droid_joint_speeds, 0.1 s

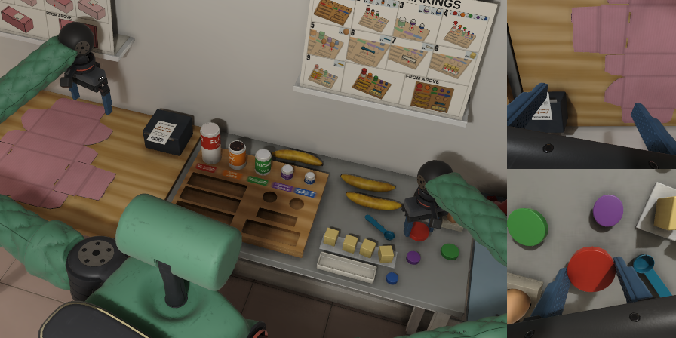R joints 120 55 -122 113 102 -77 8, 707 -303 42, 0 0 -100, -70 71 0, 58. L joints 83 95 -53 118 105 -115 27, 480 616 244, 0 0 -100, 0 100 0, 110. Torso joints 460. Camera -393 -442 1359, 58 35 -73, 52 -85 1

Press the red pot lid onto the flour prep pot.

[0.03, -0.31, 0.08, 0.08, 0.13, 0.05, 0.34, 0.57, -0.01, 0.01, -0.01, 0.01, 0.00, 0.01, 0.00, 0.00, 0.007]
